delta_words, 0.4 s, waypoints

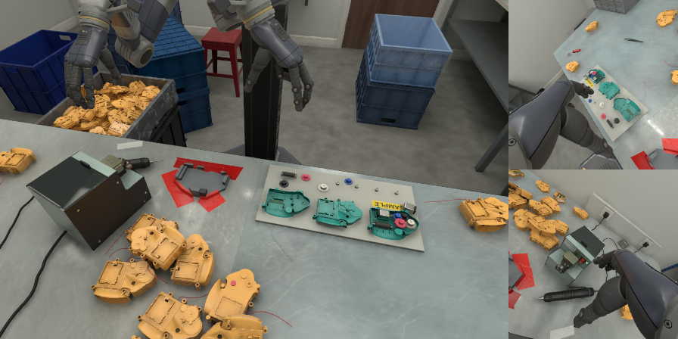R -354 377 632, 5 100 -8, -29 -7 -95, 96, tips 15 -12 123, 21 106 124, 4 106 125, -13 107 122, -28 104 102. L 42 327 539, -10 99 -4, -90 -8 42, 96, tips 15 12 123, 23 -105 124, 6 -106 125, -10 -40 68, -22 -39 62. Base. Camera 611, 0 71 70, 100 0 0

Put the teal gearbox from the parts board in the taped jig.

R right 4 down 7 away 1 tipnear 3 ccw 8 L right 12 down 32 near 10 cw 8 tipright 1 close 20t500486501i501514501m500514500r500500499l500500498
